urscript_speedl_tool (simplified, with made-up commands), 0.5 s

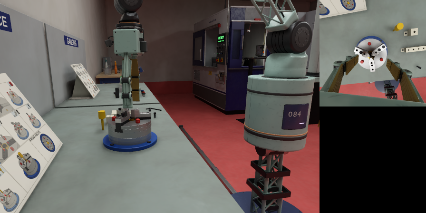R -105 149 784, 0 100 -1, 10 1 99, 114. Camera 307, 0 22 98, 100 1 0

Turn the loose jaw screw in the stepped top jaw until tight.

speedl(in_tool([-0.010, 0.028, 0.080, -0.01, -0.01, 0.43]), a=5)
rq_move(0)
